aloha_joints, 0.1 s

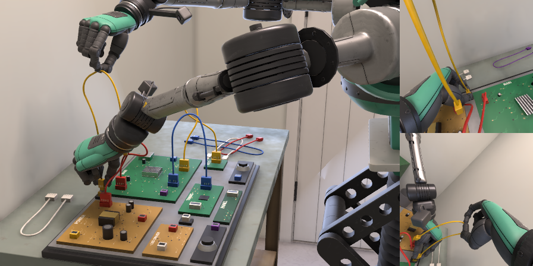R joints 96 14 -83 74 109 -32 -32, 574 183 270, 24 43 -87, 15 87 47, 0, tips 19 40 107, 22 52 109, 6 45 63, -10 43 56, -22 42 51. L joints 100 60 -116 105 50 -30 83, 565 192 59, 7 -38 -92, -99 -10 -4, 0, tips 15 -38 124, 16 -59 126, 7 -45 63, -10 -42 56, -22 -41 51. Torso joints 246. Base. Camera 111 1153 514, 25 -91 -32, -97 -26 0
[1.742, 1.055, -2.021, 1.830, 0.869, -0.525, 1.452, 0.00, 0.015, -0.038, 0.124, 0.016, -0.059, 0.126, 0.007, -0.045, 0.063, -0.010, -0.042, 0.056, -0.022, -0.041, 0.051, 1.674, 0.239, -1.456, 1.284, 1.895, -0.566, -0.567, 0.00, 0.019, 0.040, 0.107, 0.022, 0.052, 0.109, 0.006, 0.045, 0.063, -0.010, 0.043, 0.056, -0.022, 0.042, 0.051, 0.246, 0.000, 0.000, 0.000]

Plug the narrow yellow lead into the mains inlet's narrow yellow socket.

[1.725, 1.052, -2.018, 1.822, 0.848, -0.516, 1.464, 0.00, 0.016, -0.051, 0.120, 0.018, -0.046, 0.122, 0.007, -0.045, 0.063, -0.010, -0.042, 0.057, -0.021, -0.041, 0.051, 1.666, 0.240, -1.457, 1.284, 1.895, -0.562, -0.573, 0.00, 0.018, 0.047, 0.102, 0.021, 0.044, 0.103, 0.006, 0.044, 0.063, -0.010, 0.043, 0.056, -0.021, 0.041, 0.051, 0.246, 0.000, 0.000, 0.000]
